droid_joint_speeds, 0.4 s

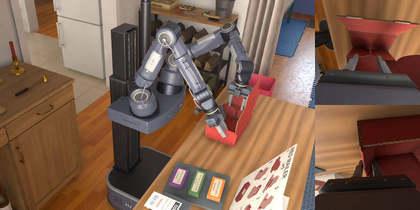R joints -37 32 -33 121 66 -1 -59, 503 -140 58, 56 10 -82, -2 99 10, 25. L joints 16 51 55 91 -56 77 -37, 484 80 82, -2 -5 -100, 100 -3 -2, 56. Torso joints 492. Base. Camera 783 -1351 990, -39 74 -55, 87 49 3

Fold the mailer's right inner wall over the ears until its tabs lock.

[-0.24, 0.21, -0.23, -0.01, 0.12, -0.12, 0.07, 0.87, 0.00, 0.00, 0.00, 0.00, 0.00, 0.00, 0.00, 0.48, 0.000, 0.000, 0.000, 0.000]
